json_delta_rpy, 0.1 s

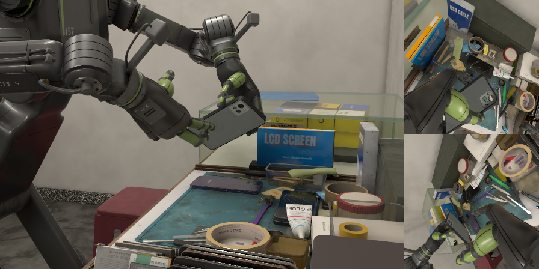R 437 -213 239, 1 100 0, 58 0 -82, 96, tips 15 -11 123, 23 103 125, 7 106 125, -10 40 66, -21 39 60. L 484 -39 190, -2 -80 -59, -61 -46 64, 75, tips 15 -3 125, 23 -93 125, 6 -93 125, -10 -42 56, -22 -42 51. Base. Camera 694 -947 349, -29 93 -21, 95 30 -1

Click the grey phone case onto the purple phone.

{"right": {"position": {"x": 2.9, "y": 12.7, "z": 1.4}}, "left": {"position": {"x": 1.5, "y": 8.6, "z": 14.9}, "rotation": {"roll": -6.6, "pitch": 0.4, "yaw": 0.5}, "grip": 0.63}}
